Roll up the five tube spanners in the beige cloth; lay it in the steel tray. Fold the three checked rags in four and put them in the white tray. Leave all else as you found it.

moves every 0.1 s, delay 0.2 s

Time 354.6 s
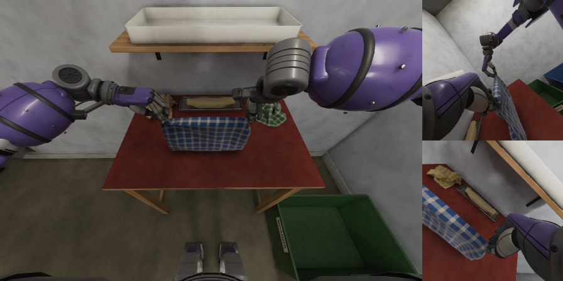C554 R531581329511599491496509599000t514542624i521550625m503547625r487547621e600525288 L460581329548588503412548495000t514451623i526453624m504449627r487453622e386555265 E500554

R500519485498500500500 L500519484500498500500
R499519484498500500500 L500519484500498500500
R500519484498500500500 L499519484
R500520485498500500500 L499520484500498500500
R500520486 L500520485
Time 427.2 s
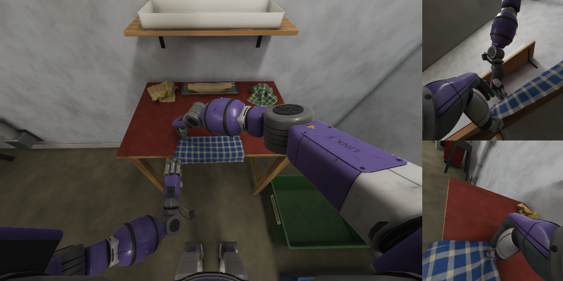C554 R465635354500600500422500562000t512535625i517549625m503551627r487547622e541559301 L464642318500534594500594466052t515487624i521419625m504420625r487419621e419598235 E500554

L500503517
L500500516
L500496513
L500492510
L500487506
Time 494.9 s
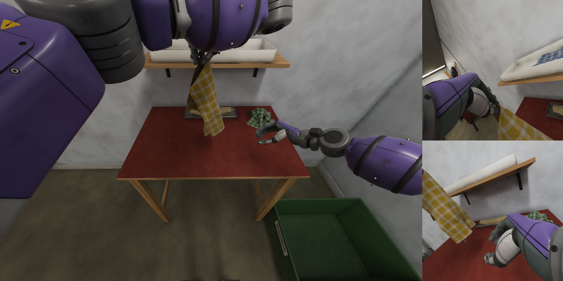C546 R547596348419558507501490599028t515525624i521568625m504568625r487569622e617551256 L492532369461588529571548448000t515460625i522448626m503452626r488453622e465505301 E500546

hold
hold
hold
hold
hold
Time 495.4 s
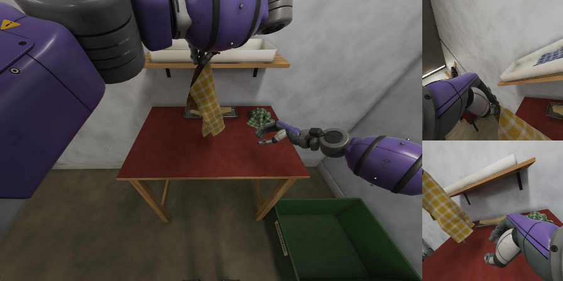C546 R547596348419558507501490599028t515525624i521568625m504568625r487569622e617551256 L492532369461588529571548448000t515460625i522448626m503452626r488453622e465505301 E500546

hold
hold
hold
hold
hold
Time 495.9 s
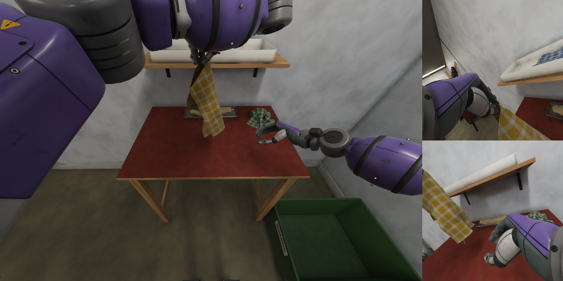C546 R547596348419558507501490599028t515525624i521568625m504568625r487569622e617551256 L492532369461588529571548448000t515460625i522448626m503452626r488453622e465505301 E500546

hold
hold
hold
hold
hold
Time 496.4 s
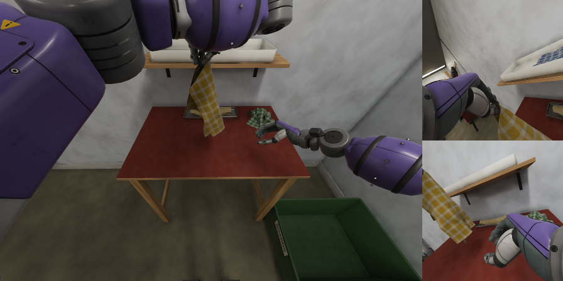C546 R547596348419558507501490599028t515525624i521568625m504568625r487569622e617551256 L492532369461588529571548448000t515460625i522448626m503452626r488453622e465505301 E500546

hold
hold
hold
R497501499502502501500t500497500i500503500m500503500r500503500
R494501497503505502500
R491502495505509503500
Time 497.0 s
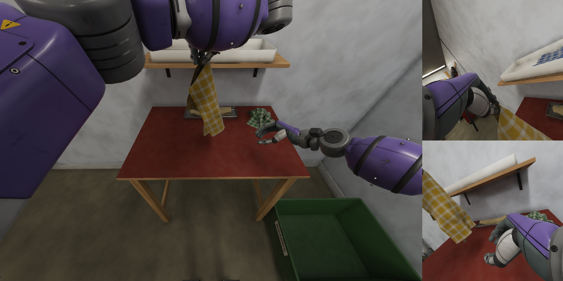C546 R547596348419558508502490599028t515525624i521568625m504568625r487569622e617551256 L492532369461588529571548448000t515460625i522448626m503452626r488453622e465505301 E500546

R488501494507511503500
R486502493508512503500
R487502493508512504500
R487503493507512504500
R487503494507512504500
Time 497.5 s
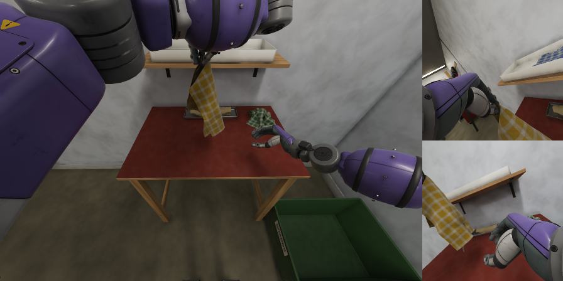C546 R542596346419552528520479596034t515522624i521571625m504571625r487572622e618550255 L492532369461588529571548448000t515460625i522448626m503452626r488453622e465505301 E500546

R486503494507512503500
R486503494507513503500e491521503
R485503495507513503500
R486503495507513504500
R486502496507513503500
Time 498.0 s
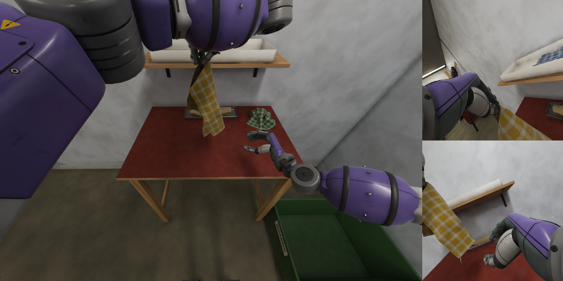C546 R535597344425542552542469585034t515522624i521571625m504571625r487572622e615556256 L492532369461588529571548448000t515460625i522448626m503452626r488453622e465505301 E500546

R486502496507513503500
R485502497506513503500
R485503498506513503500
R485503498506513503500
R485503499507513503500
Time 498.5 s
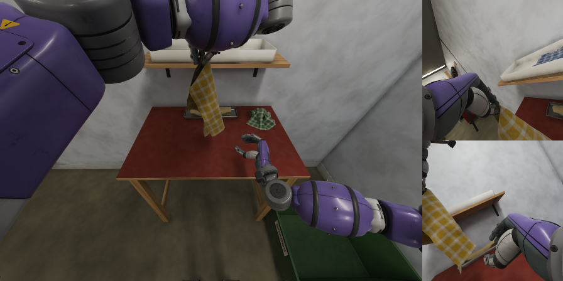C546 R528598343438531572562463569034t515522624i521571625m504571625r487572622e606570260 L492532369461588529571548448000t515460625i522448626m503452626r488453622e465504301 E500546

R485503500506513502500
R484503500506513502500
R484503500506514503500e465522508
R484503500506514503500
R485502502506513503500
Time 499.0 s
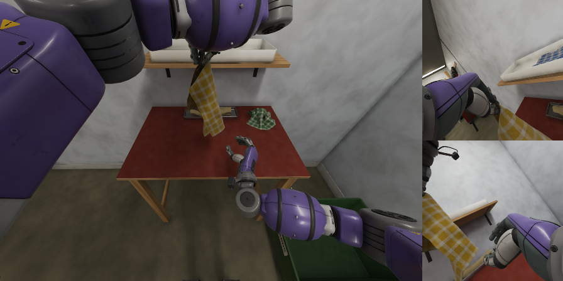C546 R521599343454520586576459550034t515522624i521571625m504571625r487572622e591584263 L492532369461588529571548448000t515460625i522448626m503452626r488453622e465504301 E500546

R484503502506513502500
R484503502505514502500
R484503503505514503500
R484502504506513503500
R485502504505513502500e456510498
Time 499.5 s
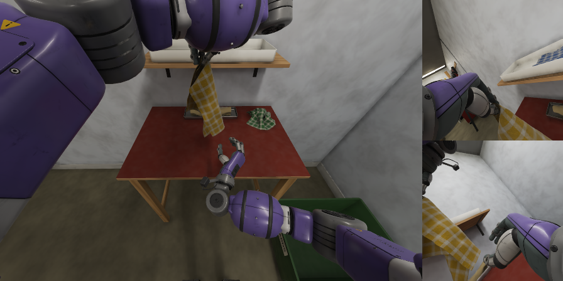C546 R514600344476509597588459526034t515522624i521571625m504571625r487572622e571593266 L492532369461588529571548448000t515460625i522448626m503452626r488453622e465505301 E500546

R485503504505514502500e453508498
R484504504505514503500e452502502
R484502505505513503500e453494509
R484502506505513503500e455488513
R488502505504511502500e461487511
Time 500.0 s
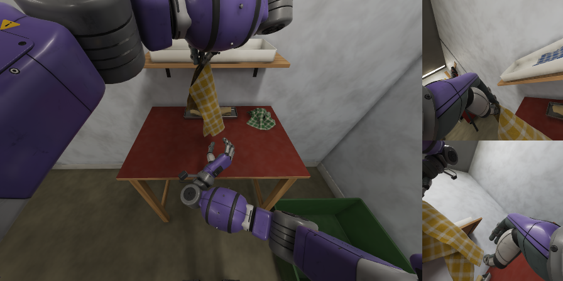C546 R506601346503497600593463496034t515522624i521571625m504571625r487572622e547597267 L492532369461588529571548448000t515460625i522448626m503452626r488453622e465505301 E500546

R491502503502508501500e471489507
R496499502
R499501500
R501501500500500500500
hold
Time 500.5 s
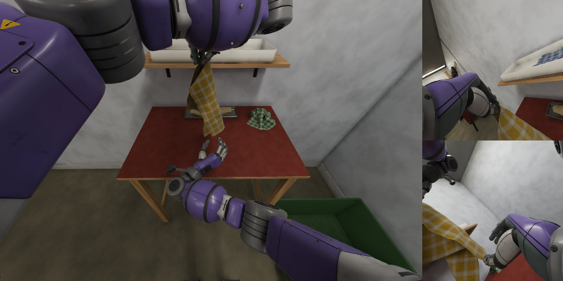C546 R502601348517492598592465481034t515522624i521571625m504571625r487572622e530592271 L492532369461588529571548448000t515460625i522448626m503452626r488453622e465504301 E500546

hold
hold
hold
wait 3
R500499504
R501499508
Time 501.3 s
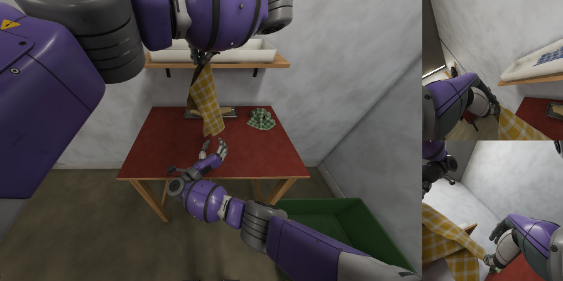C546 R502602348517492598592465481034t515522624i521571625m504571625r487572622e530592271 L492532369461588529571548448000t515460625i522448626m503452626r488453622e465505301 E500546

R502499513e496492509
R502499516e495489512
R502498519e493489511
R502499518e492492508
R503499514
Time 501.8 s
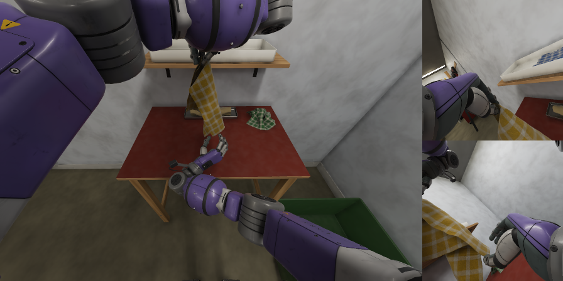C546 R503601354517492598592465481034t515522624i521571625m504571625r487572622e528589275 L492532369461588529571548448000t515460625i522448626m503452626r488453622e465505301 E500546

R502500510 L500499500
R501500505
hold
R500500500
hold
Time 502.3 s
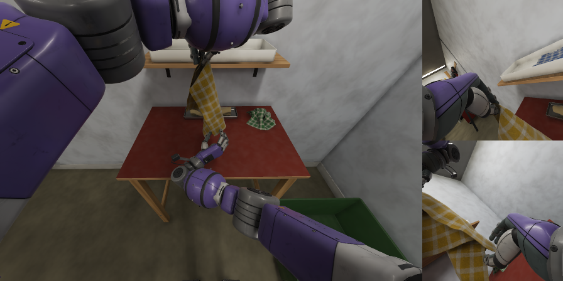C546 R504601360517492598592466481034t515522624i521571625m504571625r487572622e525586277 L492532369461588529571548448000t515460625i522448626m503452626r488453622e465504301 E500546

hold
Rt500502500i500499500m500499500r500498500
Rt500506500i500495500m500495500r500495500
Rr500495500
Ri500495500m500495500r500495500
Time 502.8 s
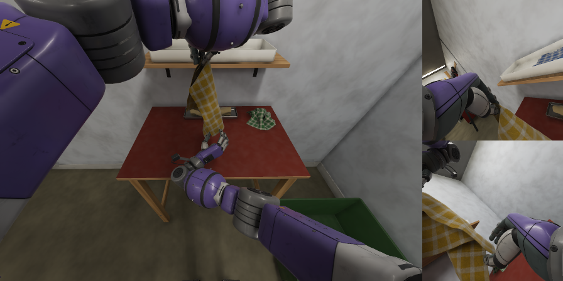C546 R504601360517492598592466481033t515523624i521571625m504571625r487571622e525586277 L492532369461588529571548448000t515460625i522448626m503452626r488453622e465504301 E500546

Rt500504500i500495500m500495500r500495500
Rt500504500i500495500m500495500r500495500
Rt500504500i500495500m500495500r500494500
Rt500504500i500495500m500495500r500494500
Rt500504500i500495500m500495500r500494500
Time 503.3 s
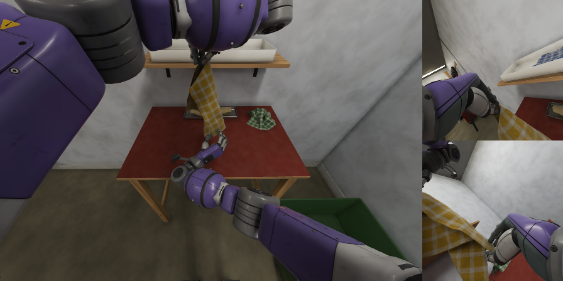C546 R504601360517492598592465481017t515531624i521563625m504562625r487563622e525586277 L492532369461588529571548448000t515460625i522448626m503452626r488453622e465504301 E500546

Rt500504500i500495500m500495500r500494500
Rt500504500i500495500m500495500r500494500
Rt500504500i500495500m500495500r500494500
Rt500504500i500494500m500495500r500494500
Rt499504500i500494500m500495500r500494500
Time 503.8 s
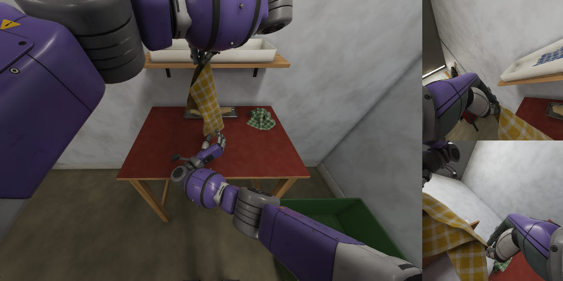C546 R504601360517492598592465481004t515536624i521555626m504555625r487553622e525586277 L492532369461588529571548448000t515460625i522448626m503452626r488453622e465504301 E500546

Rt499505500i500494499m500495500
Rt500506500i500494498m500495500
Rt500506499m500498499
Rt502514495i499491496m501496497
Rt503522491i498486494m501493496
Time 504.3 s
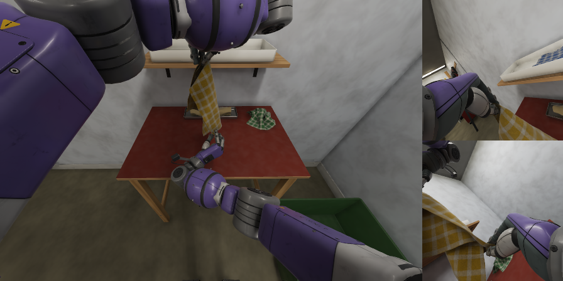C546 R504601360517492598592465481000t514538626i522551626m503550627r487547622e525586277 L492532369461588529571548448000t515460625i522448626m503452626r488453622e465504301 E500546

Rt503526489i498483493m501492496
hold
Rt504524490
hold
hold
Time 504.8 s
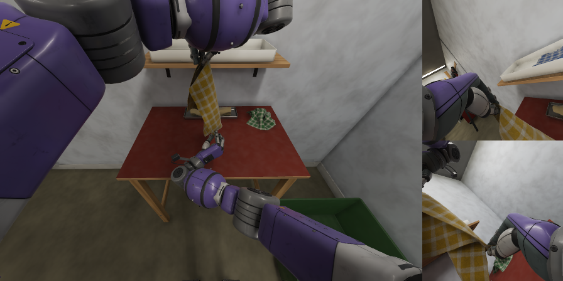C546 R504601360517492598592466481000t512539625i518551626m503549626r487547622e525586277 L492532369461588529571548448000t515460625i522448626m503452626r488453622e465504301 E500546

hold
hold
hold
hold
hold
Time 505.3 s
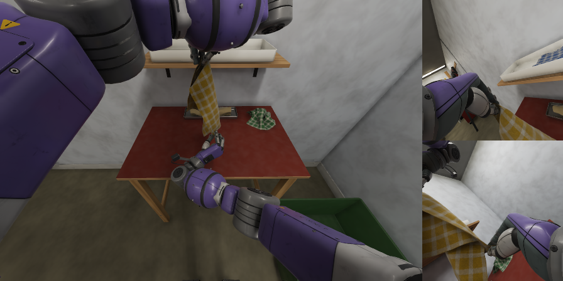C546 R504601360517492598592466481000t512539625i518551625m503549626r487547622e525586277 L492532369461588529571548448000t515460625i522448626m503452626r488453622e465504301 E500546

hold
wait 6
R500500501
hold
hold
hold
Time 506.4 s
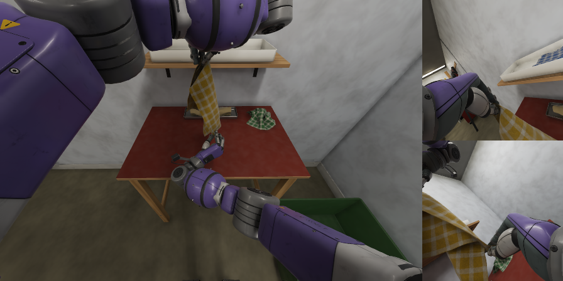C546 R504601360517492598592465481000t512539625i518551625m503549626r487547622e525586277 L492532369461588529571548448000t515460625i522448626m503452626r488453622e465504301 E500546

hold
hold
R503500499501496503500 L501501499500501500500
R507500499502492506500e529508502 L502502498500503500500
R510500498502490507500e535508502 L503503498500504499500
R509499498502489507500 L503503498500504499500
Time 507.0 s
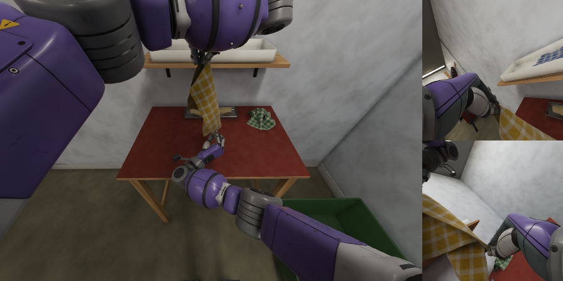C546 R505601360514492599594468485000t512539625i518551625m503549626r487547622e527587277 L493532369462588529570548447000t515460625i522448626m503452626r488453622e465504301 E500546

R509499497503489507500 L502502498499503500500
R508500498503489507500 L503503498499503500500
R509500498503489507500 L503503498499504500500
R510500498502489507500 L503503498500504499500
R512499498502488505500 L502501498500505499500e491495499
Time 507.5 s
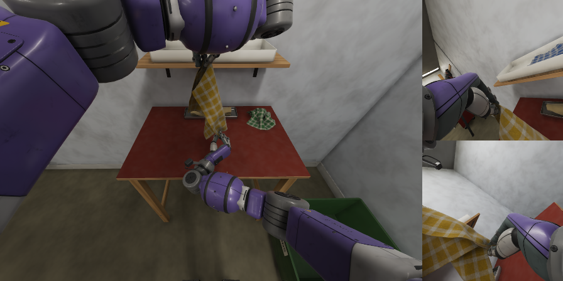C546 R508600359495488599598481502000t512539625i517551625m503549626r487547622e544591277 L494533368464588531566547442000t515460625i522448626m503451626r488453622e463504302 E500546

R514498498503486503500 L501500497499507499500
R515498498503484502500 L501500497499508499500e488491498
R515498498503484501500 L502501497499508499500
R515497498503485500500e538489499 L501500497500508499500
R514498498502485498500 L499501497499507499500e486495499
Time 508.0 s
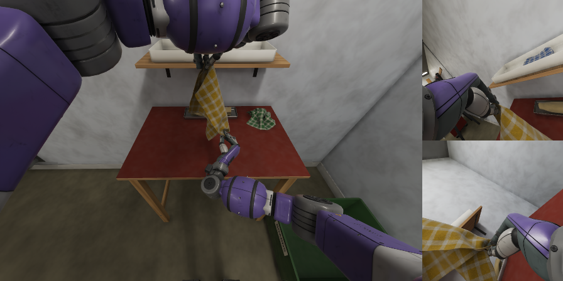C546 R514599357472483595596488526000t512539625i517551625m503549626r487547622e561591274 L495534367469589534560546434000t515460625i522448626m503451626r488453622e458503302 E500546

R514496499501485497500 L498500498499507499500
R514495499501485497500 L498499497499508499500
R513496498501486496500 L498501497500508499500
R512495499501486495500 L496501497500508500500
R511495500500486494500 L495501498499508500500
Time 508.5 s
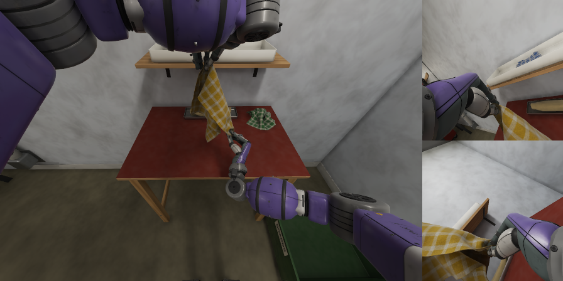C546 R520598356450482585586484548000t512539625i517551625m503549626r487547622e580584273 L495534366475590537552544427000t515460625i522448626m503451626r488453622e450500301 E500546

R511495500500487494500 L495501498499508499500
R510495499499487493500 L495502498499507499500
R509494499499487492500 L493503498499507499500
R509493500498487492500 L493503498499508499500
R508494500498488492500e519477499 L493503498499508499500
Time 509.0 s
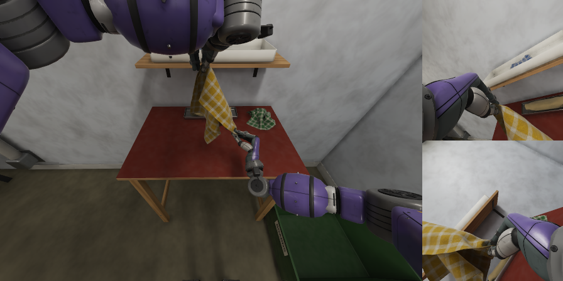C546 R525595355428490568568475569000t512539625i517551625m503550626r487547622e594575271 L493535364481590539541543419000t515460625i522448626m503451626r488453622e441500300 E500546

R508493500498489491500 L492503498500507499500
R507492500498489491500 L492503498500507499500
R507492499498489490500 L491504497499508499500
R508491500498490490500 L491504497499508499500
R508491500497491490500 L490504497499508499500
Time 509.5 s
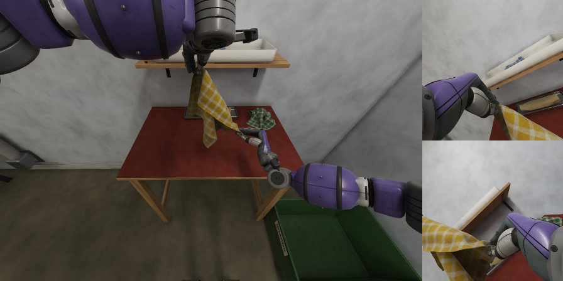C546 R528592354415504552548469582000t512539625i517551625m503550626r487547622e604564269 L489537363488591540530542414000t514460625i522448626m503451626r488453622e431501299 E500546

R506491500497492490500 L491504497499507500500
R504493500498494493500 L494503498500505500500
hold
hold
hold
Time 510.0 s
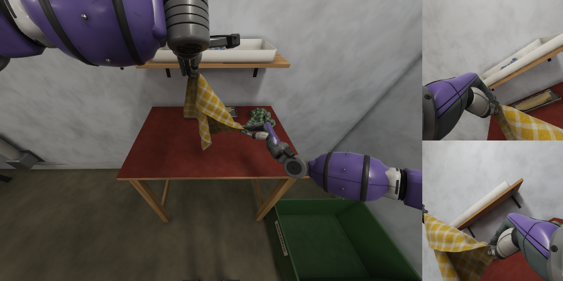C546 R531589354410519539532467589000t512539625i517551625m503550626r487547622e610554267 L486539362494591541520541411000t514460625i522448626m503451626r488453622e421503296 E500546

hold
hold
hold
Re500507495
R500500500500500499500 L499500500
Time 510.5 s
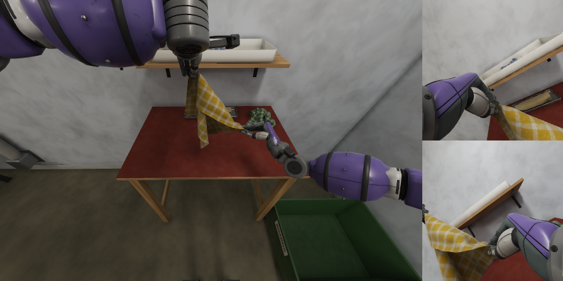C546 R531589354410519539532467589000t512539625i517551625m503550626r487547622e610554267 L486539362494591541520541411000t514460625i522448626m503451626r488453622e421504296 E500546

R502497499499497495500 L496502498500503500500
R504491500498494491500 L492504497499506499500
R505489500497493489500 L489505497499508499500
R505489500497493488500 L489506496499508499500
R504489499497493488500 L490506496500507499500
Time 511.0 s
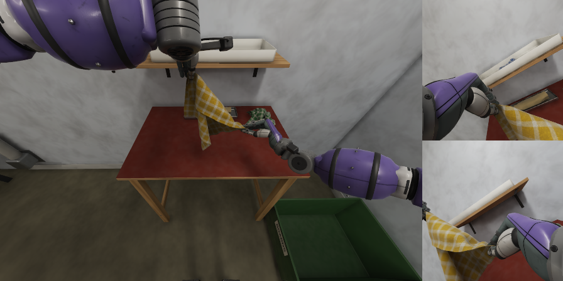C546 R532587353410528534524466591000t512539625i517551625m503550626r487547622e612553265 L483540361497591540515540410000t514460625i522448626m503451626r488453622e418504295 E500546

R503487500497494487500 L490506496500507499500
R503487500498495487500 L490507497499507499500
R501487500498495487500e504492497 L490507497499506500500
R500488499498495486500e503502494 L490507496499505500500
R500488499498496486500e501503496 L490507496500505499500
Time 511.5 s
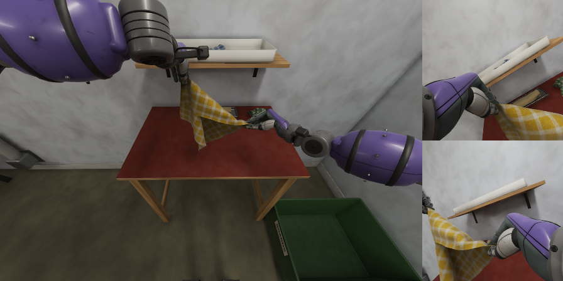C546 R534582353416549523507467594000t512539625i517551625m503550626r487547622e615545263 L479543359503592539504539408000t514460625i522448626m503451626r488453622e408508290 E500546

R500487499499497486500e501498499 L490506496
R498487499499497486500 L490507497500501500500
R498488500499497486500 L491508497
R497485500499498486500 L491505497
R496487499500499486500 L491506496
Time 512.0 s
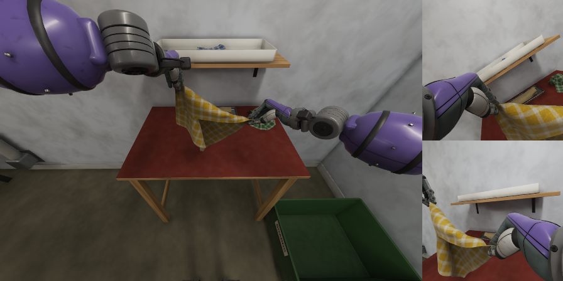C546 R535576352430569516492470595000t512539625i517551625m503550626r487547622e616544262 L473547357505592539499539408000t514460625i522448626m503451626r488453622e401512286 E500546

R496486498501500486500 L491506496
R496485499501501486500 L491507497
R496486499501502486500 L492506497
R496487499502503487500 L493506497
R496489498504505488500 L494505497
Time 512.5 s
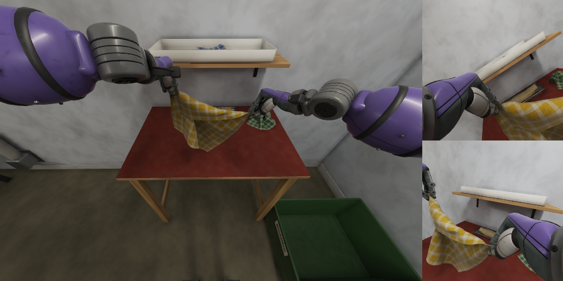C546 R534570352447583516485472595000t512539625i517551625m503550626r487547622e615539266 L469550356505592539499539408000t514460625i522448626m503451626r488453622e397514283 E500546

R495490498504506489500 L495504497
R495490499504506489500 L495503497
R495490499504507488500 L494504497
R495490499504507488500 L494504498
R494488498504508490500 L494504497
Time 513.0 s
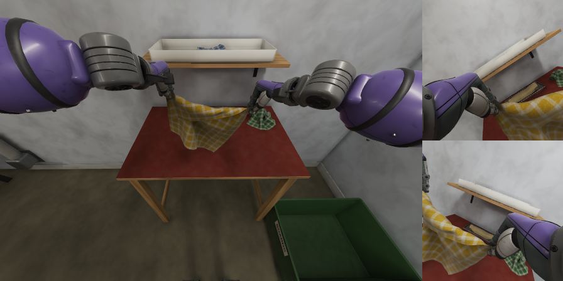C546 R532564351468591525488470595000t512539625i517551625m503550626r487547622e612537271 L466552354505592539499539408000t514460625i522448626m503451626r488453622e394516281 E500546

R494486498505510491500 L494505496
R492484498505511492500 L493506496
R492485499505510493500 L493505496
R495491500503507495500 Le497498495
L499501499
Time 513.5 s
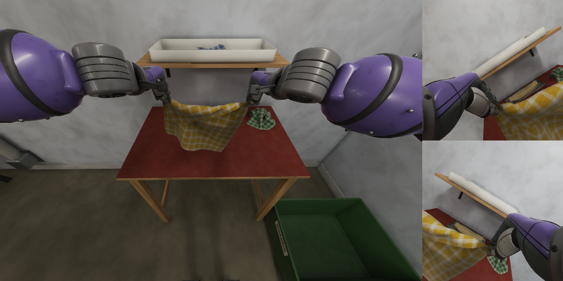C546 R530557351491593537498463593000t512539625i517551625m503550626r487547622e605535280 L462555352505592539499539408000t514460625i522448626m503451626r488453622e391518278 E500546

hold
hold
R500500500
hold
R500499499
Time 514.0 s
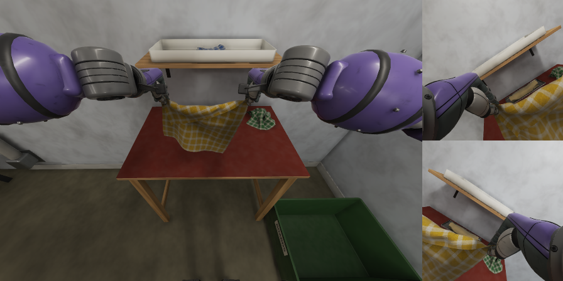C546 R529556351496592539501461592000t512539625i517551625m503550626r487547622e602534284 L462556352505592539499539408000t514460625i522448626m503451626r488453622e390518277 E500546

hold
R500499500
hold
hold
hold
